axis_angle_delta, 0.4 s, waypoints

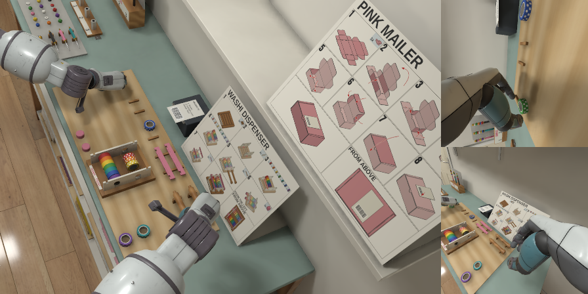R 754 -346 295, -12 29 -95, 92 40 0, 26, tips 21 35 153, 30 81 155, 6 81 155. L 815 412 45, 19 74 -64, -97 25 0, 28, tips 21 -25 153, 22 -92 155, 9 -55 92. Base. Camera 403 -839 1388, 39 48 -79, 88 -45 16

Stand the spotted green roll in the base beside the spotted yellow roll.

right position: 0.0 0.0 0.0; rotation: -0.43 -0.24 0.87 0.2; gripper: 2.6; thumb: 0.0 0.0 0.0; index: 0.0 0.0 0.0; middle: 0.0 0.0 0.0
left position: 0.0 0.1 -1.8; rotation: -0.08 0.37 -0.93 0.1; gripper: 2.8; thumb: 0.0 0.0 0.0; index: -0.1 0.0 0.0; middle: 0.0 0.0 0.0
base: 0.0 0.0 0.0
